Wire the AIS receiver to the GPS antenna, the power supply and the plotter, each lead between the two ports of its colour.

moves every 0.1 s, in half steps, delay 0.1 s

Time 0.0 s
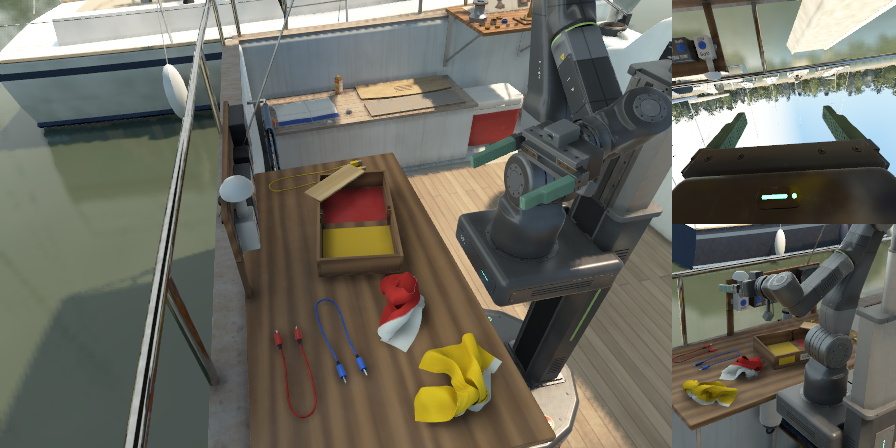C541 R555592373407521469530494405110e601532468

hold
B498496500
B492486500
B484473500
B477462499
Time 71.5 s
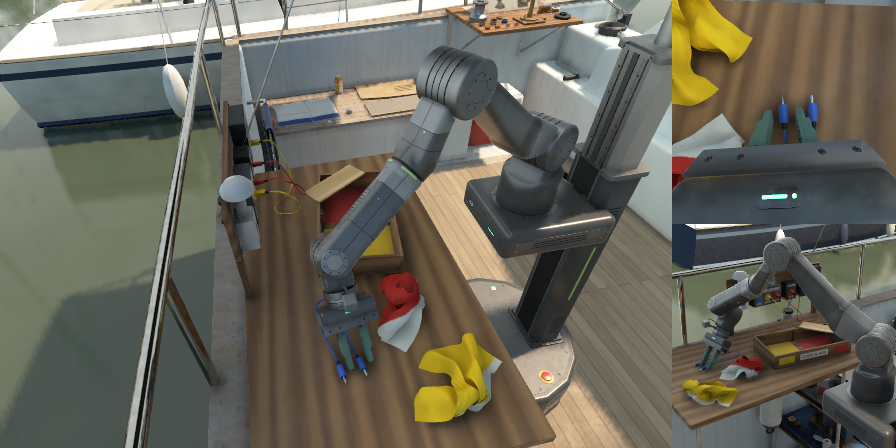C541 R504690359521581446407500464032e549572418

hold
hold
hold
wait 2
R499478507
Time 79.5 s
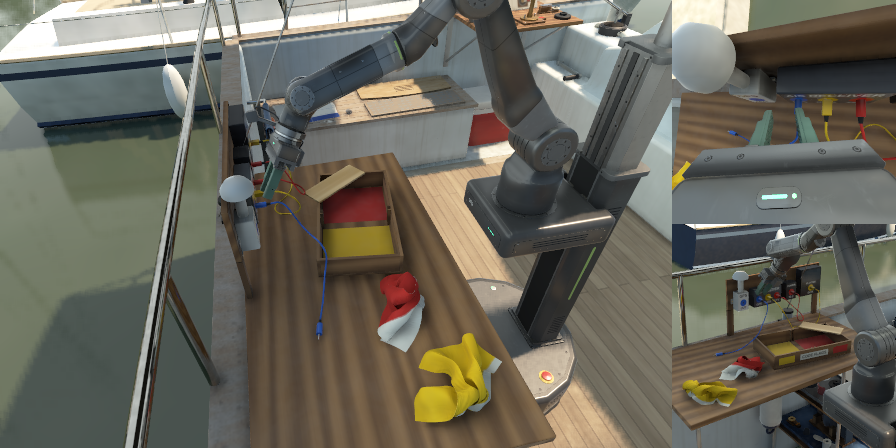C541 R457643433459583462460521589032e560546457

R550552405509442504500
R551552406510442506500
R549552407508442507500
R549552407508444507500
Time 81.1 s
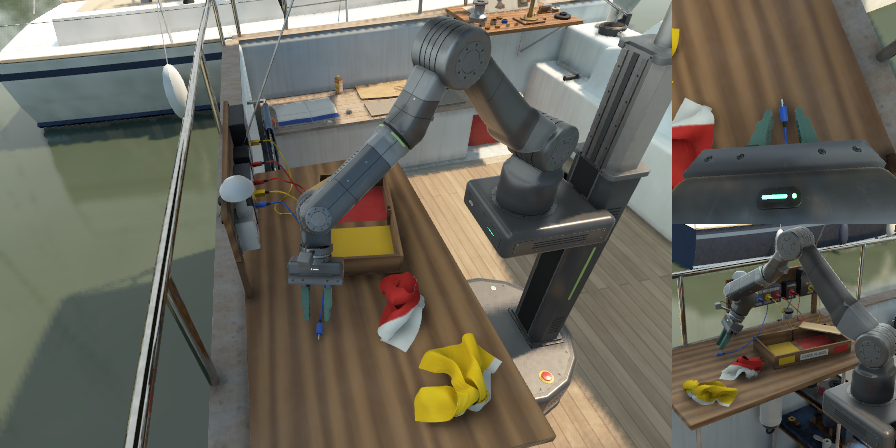C541 R483682381496587450400500508032e548565430

hold
hold
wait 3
R502498504
hold
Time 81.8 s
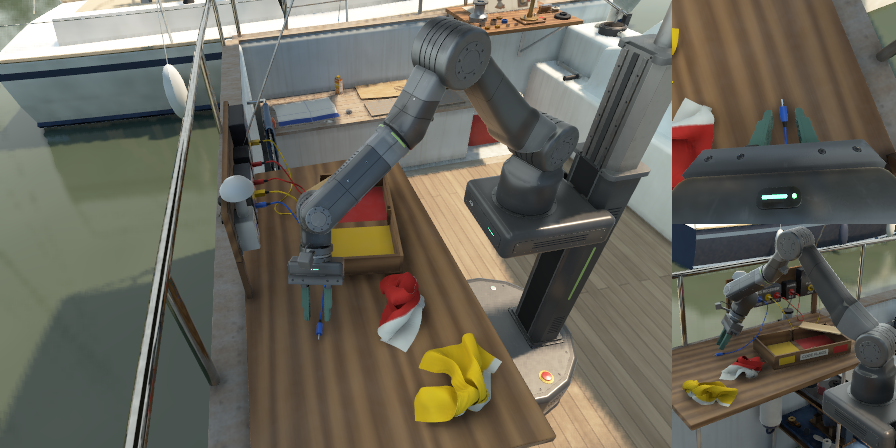C541 R482682381496587450400500508032e548565430

hold
hold
R503512501496496502500
R503526501494492501500
R503530501493494499500
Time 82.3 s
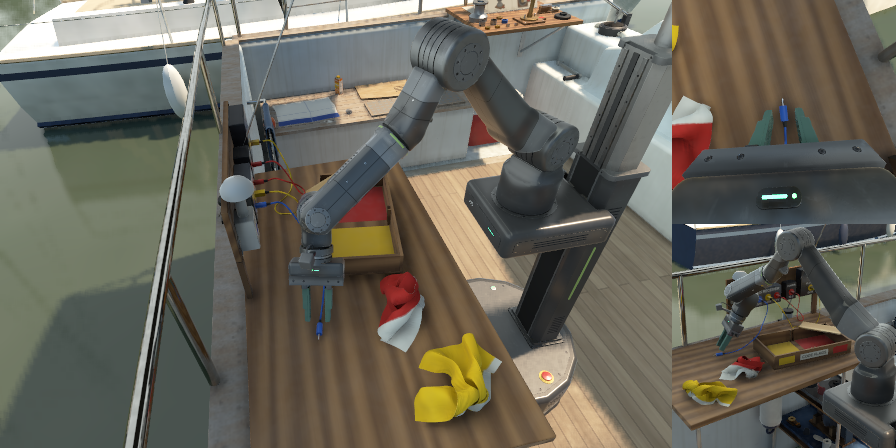C541 R483685381497586449400500505032e546567431

R502524499
R503520501498498501500
R502512499
R500506500
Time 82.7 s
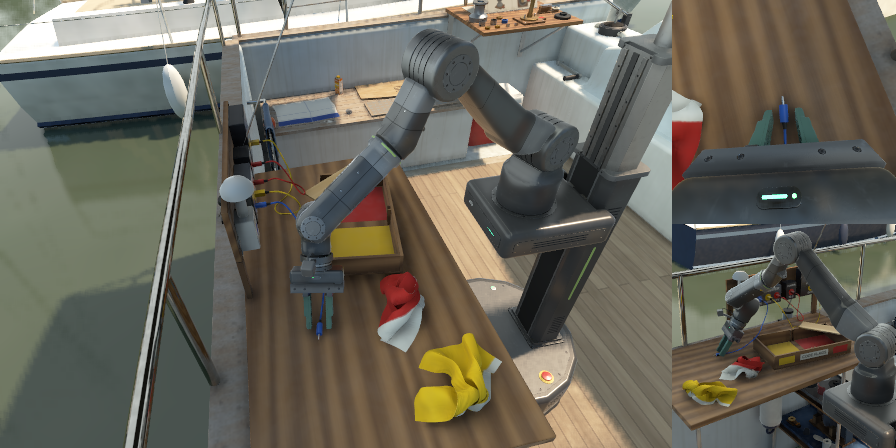C541 R483690381498585447400500504032e544570430

hold
hold
hold
hold
R503498501500500500468
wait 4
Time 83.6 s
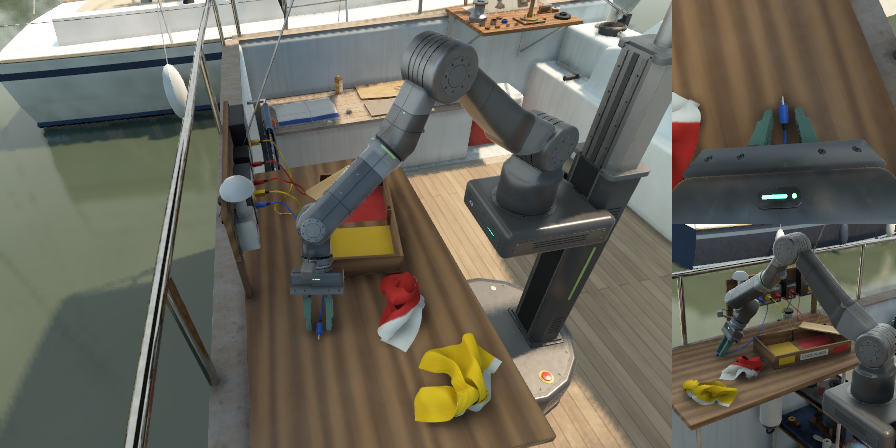C541 R483690381498585447400500504022e544570430

hold
hold
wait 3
R501478506
R501456511500502500500
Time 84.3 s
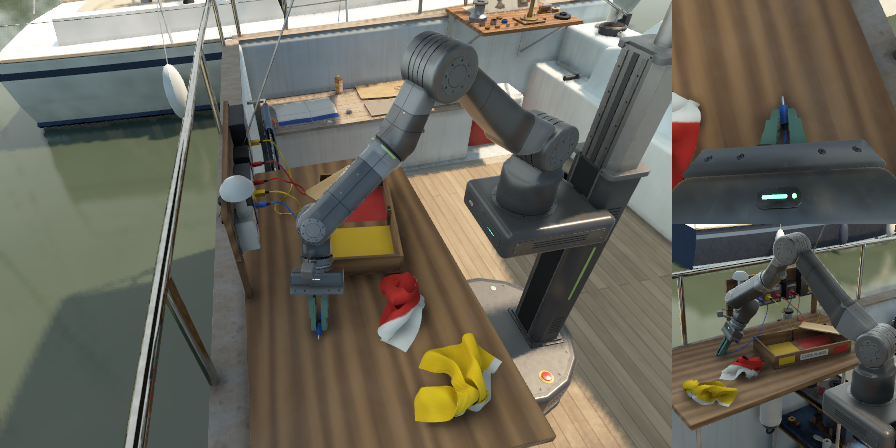C541 R483689381498585447400500504011e544569430

R499434521501510502500
R497422529500520504500
R492412538501532506500
R491410545504542507500
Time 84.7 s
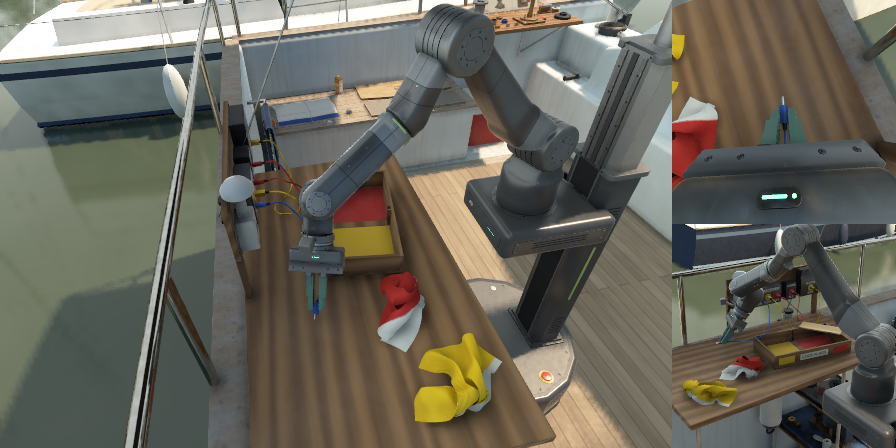C541 R481673387488585448402497519011e553557436

R489408548505546509500
R488410551505548509500
R489414553505550509500
R490420555506550508500
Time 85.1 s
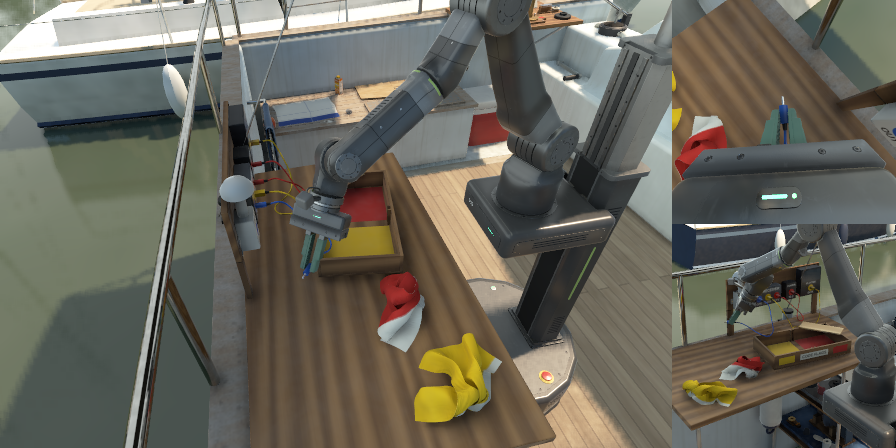C541 R479654398465585460415490552011e568544442

R489428557506550508500
R489434557508550507500
R491440556508552507500
R491448556508552507500
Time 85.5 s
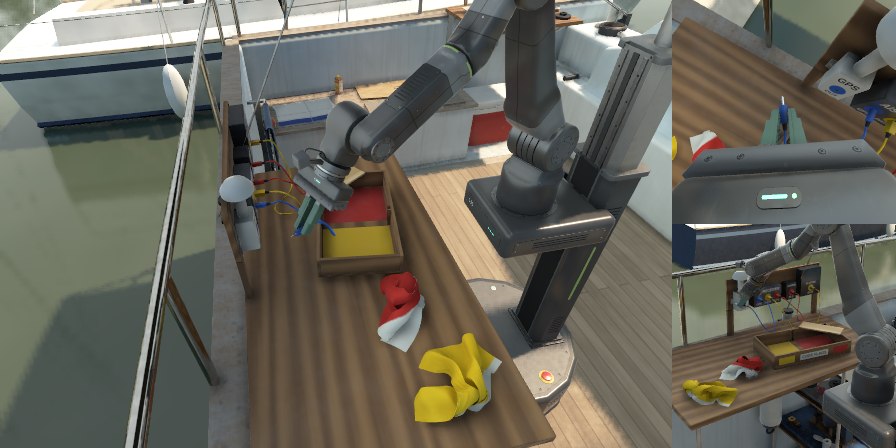C541 R476639410450584481441483579011e579538446

R488458556508552507500
R485472555509550504500
R475506547508544503500
R462540535505536502500
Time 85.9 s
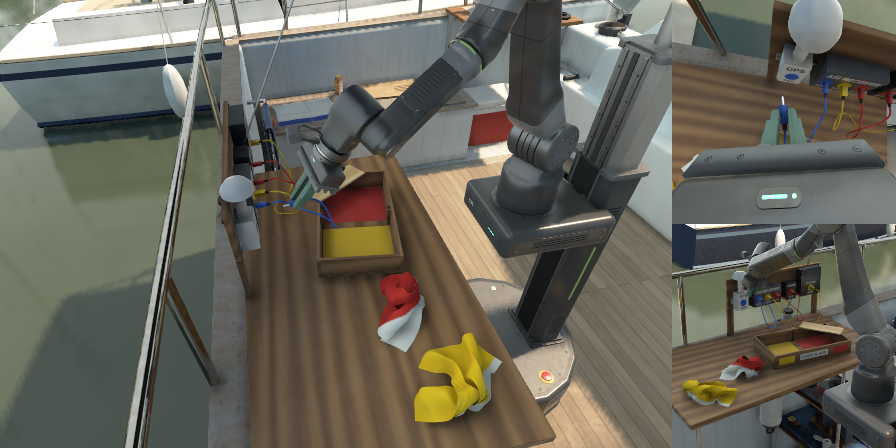C541 R473634422444583506473476593011e578538446

R459558516504520503500
R466558504503508501500
R475548499
R481538498
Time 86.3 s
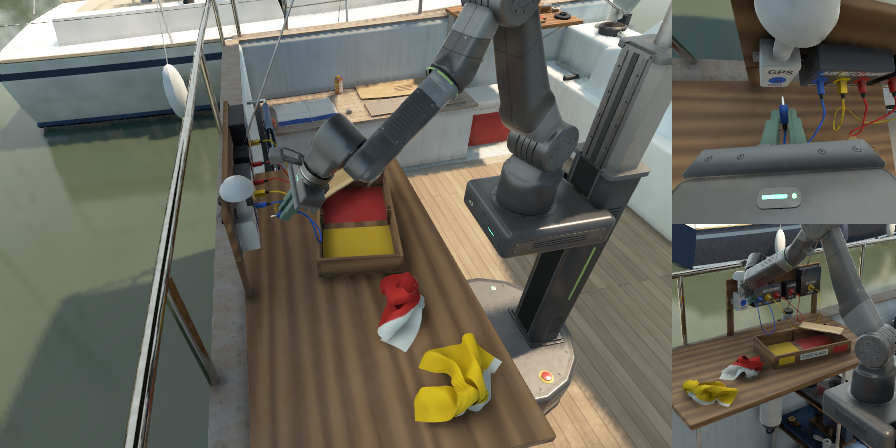C541 R464646423445582513483473595011e567545441

R488528499
R493518499
R497506499
hold
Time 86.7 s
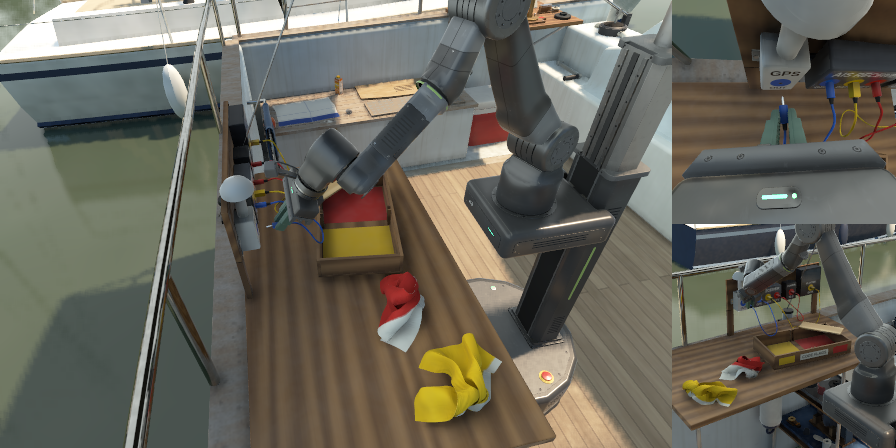C541 R462651423445582513483474595011e564548439

hold
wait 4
R498498501
R494498501498500501500
R491500500
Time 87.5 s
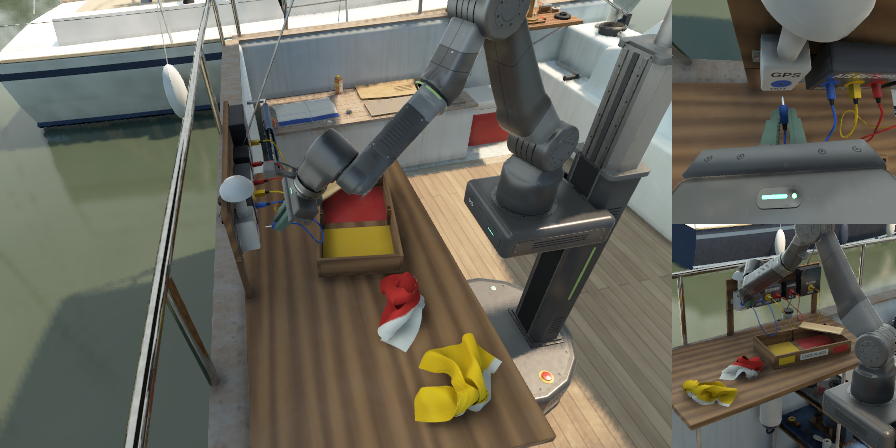C541 R461651423445582512483474595011e563548439

R491500500
R493498499
R493498499
R490498498
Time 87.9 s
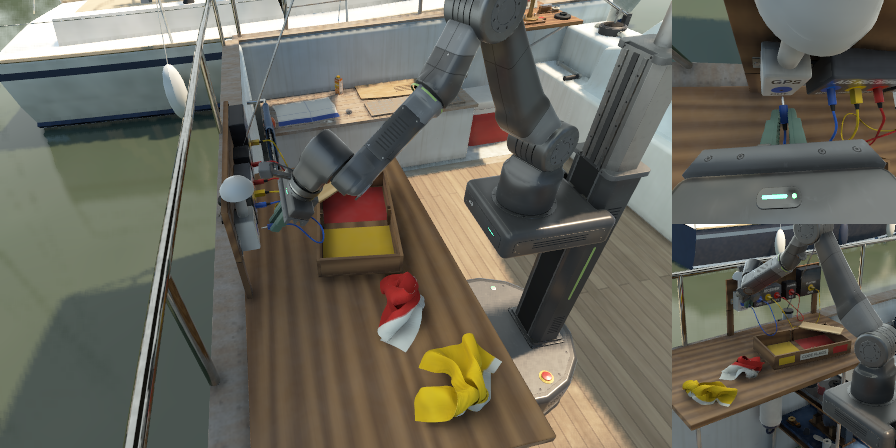C541 R459651422445582512483474595011e562549439

R488498499
R491498500
R491498500
R490498498
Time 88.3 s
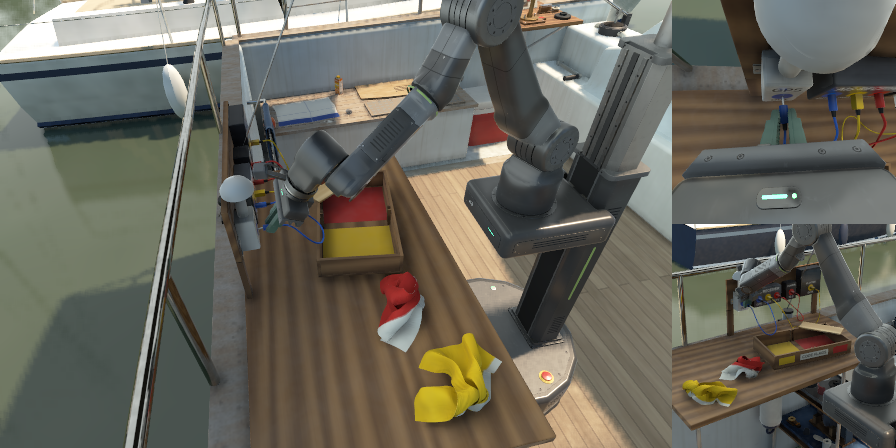C541 R457651421445582512482474595011e560551438

R488500499
R488500499
R487500500
R486498498
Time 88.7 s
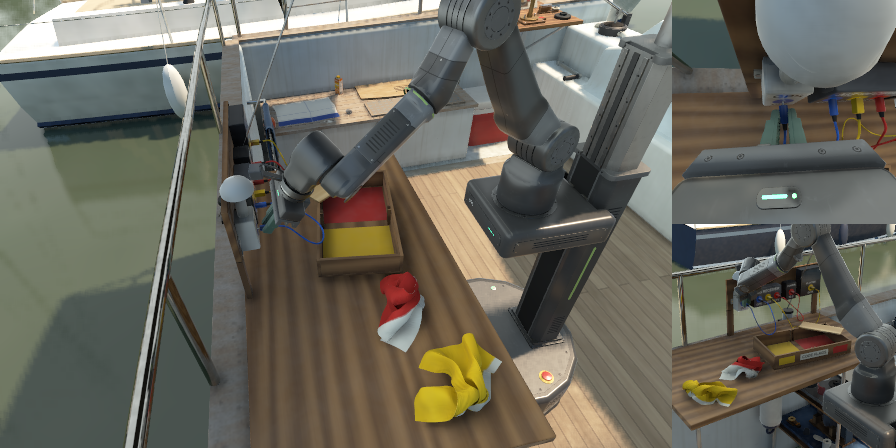C541 R455651421445583512483474595011e559552438

R481498498
R479498498
R474498498
R474498498
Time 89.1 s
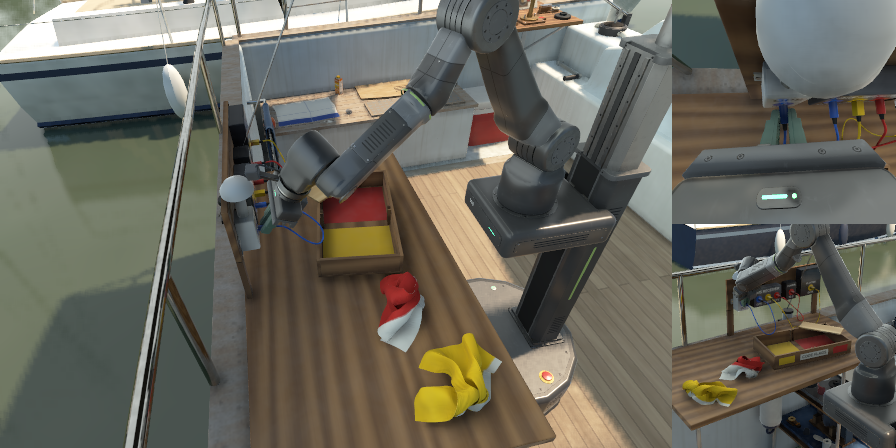C541 R454651421446583513482474595011e558553437

R498500501500500500500
R498500501499498503500
hold
R496500502499500503500
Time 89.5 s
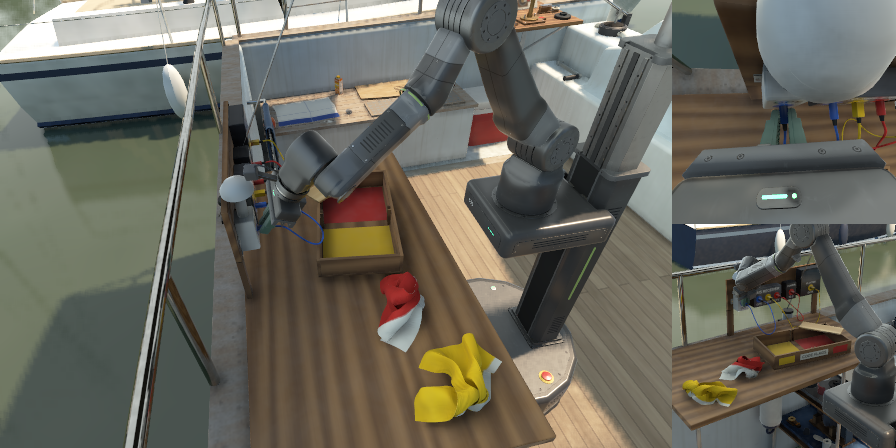C541 R454651421446583512482474595011e558552437

hold
hold
R501498502500500500500
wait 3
R503498501
hold
hold
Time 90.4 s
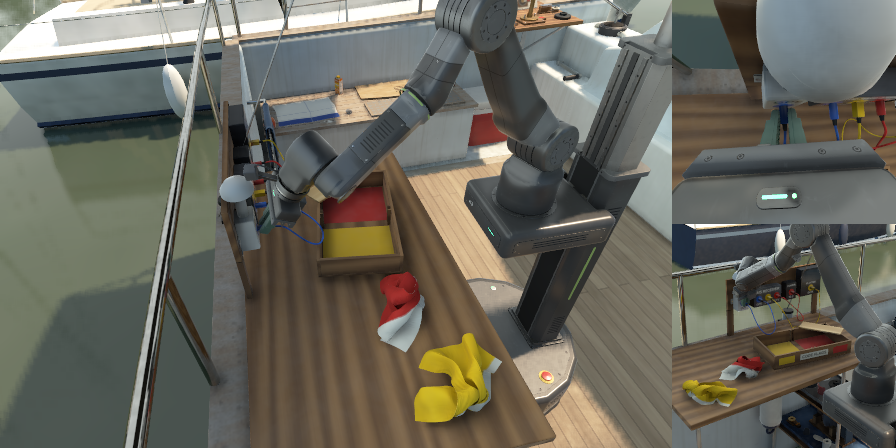C541 R454651421446583513482474595011e558552437

hold
hold
R503498501500500500521
hold
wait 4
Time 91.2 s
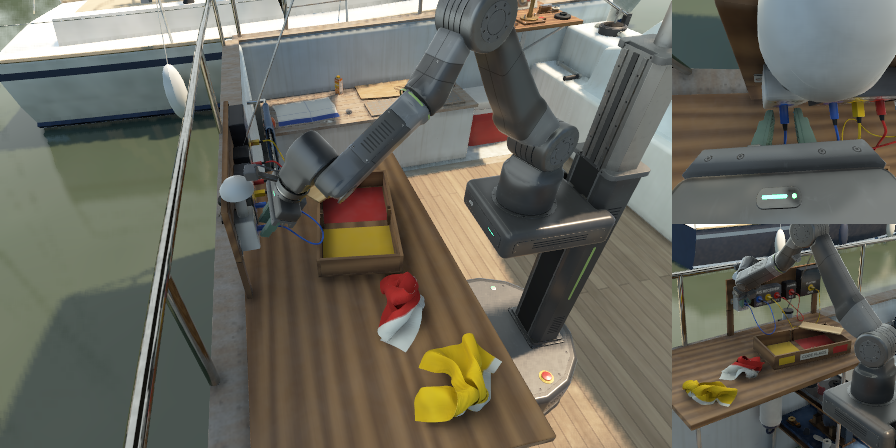C541 R454651421446583513482474595032e558552437

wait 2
R505478497499500503500
R516454492500500500500
R533436490496500497500
R552432491493500495500
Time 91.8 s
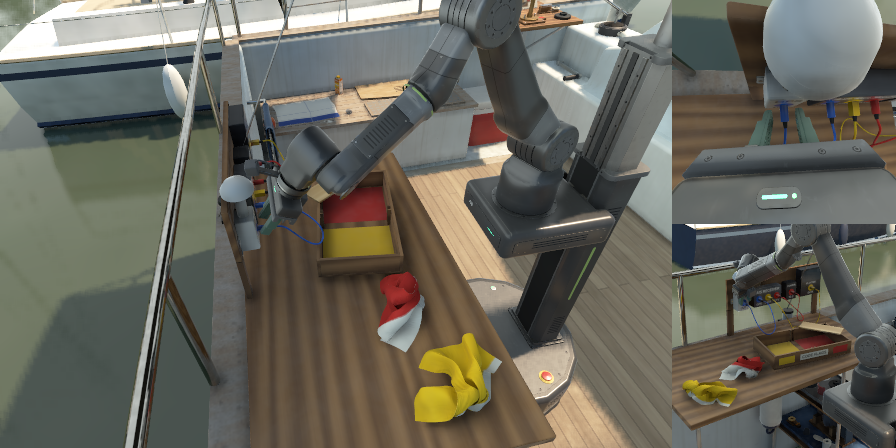C541 R456645420446583512482474595032e564548439

R577446501486502491500
R594466508480502488500
R593478511478500487500
R582484512478500489500
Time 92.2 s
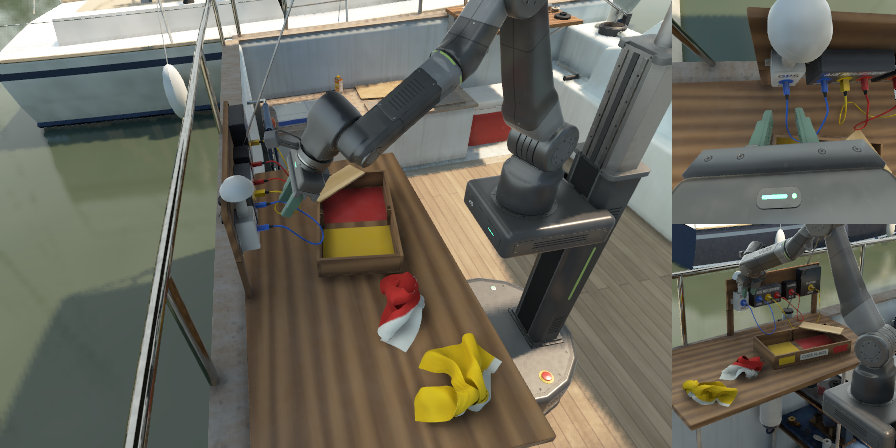C541 R473635420452588503482487597032e579538446

R566490511484502490500
R553494507489502492500
R539496505493500495500
R525498505
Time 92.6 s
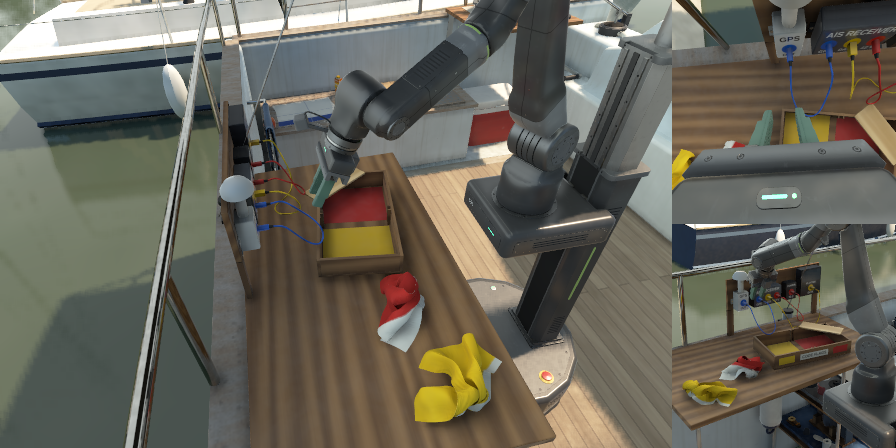C541 R486633421458590493482499598032e587533451

hold
hold
R503498501
hold
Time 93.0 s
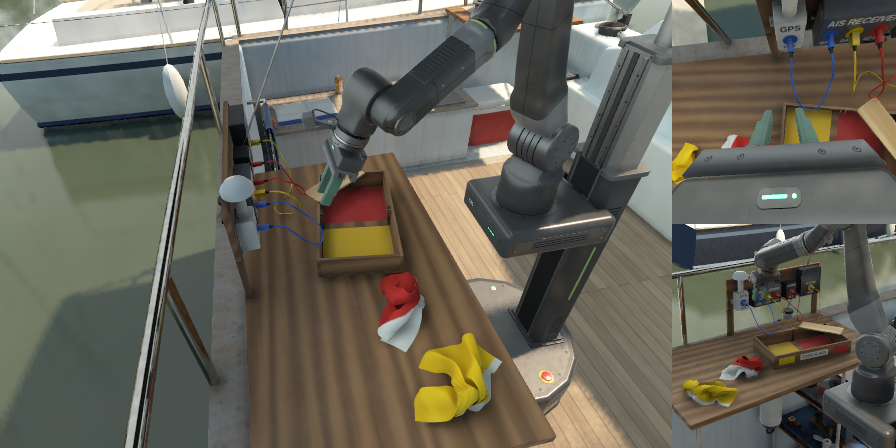C541 R488633422458591492482500598032e588533452

hold
hold
hold
hold
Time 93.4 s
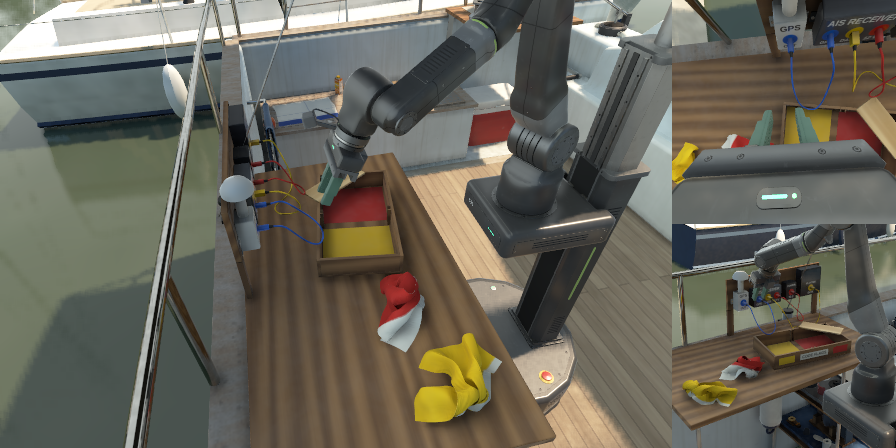C541 R489633422458591492482500598032e588533452

hold
hold
hold
hold
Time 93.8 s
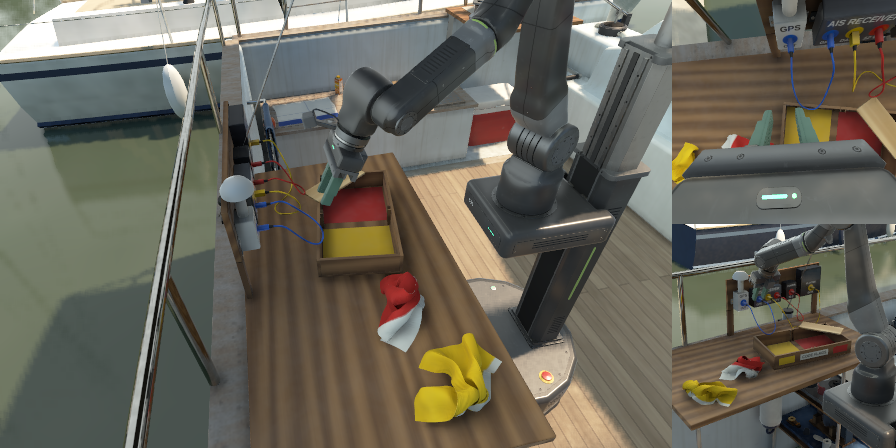C541 R489633422458591492482500598032e588533452

done
